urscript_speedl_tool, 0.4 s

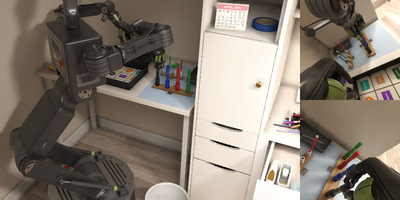R 38 866 1673, 0 100 0, 88 0 -48, 7, tips 15 37 124, 24 59 125, 6 58 124, -9 40 62, -21 40 55. L -134 813 1812, 0 100 -1, -97 1 26, 7, tips 15 -31 125, 15 -63 125, 6 -43 75, -10 -40 66, -22 -39 60. Base. Camera 1006, 0 55 84, 100 0 0

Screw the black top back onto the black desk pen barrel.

speedl(in_tool([-0.001, 0.002, 0.001, -0.01, 0.00, 2.23]), a=5) # right
rq_move(255) # right
set_thumb([0.000, 0.005, -0.003]) # right
set_index([-0.002, -0.006, -0.002]) # right
set_middle([-0.002, -0.003, -0.002]) # right
set_ring([-0.002, 0.000, -0.008]) # right
set_little([-0.001, 0.001, -0.007]) # right
speedl(in_tool([0.000, 0.000, 0.000, 0.00, 0.00, 0.00]), a=5) # left
rq_move(235) # left
set_thumb([0.000, 0.000, 0.000]) # left
set_index([0.000, 0.000, 0.000]) # left
set_middle([0.000, 0.000, 0.000]) # left
set_ring([0.000, 0.000, 0.000]) # left
set_little([0.000, 0.000, 0.000]) # left
set_base([0.000, 0.000, 0.000])
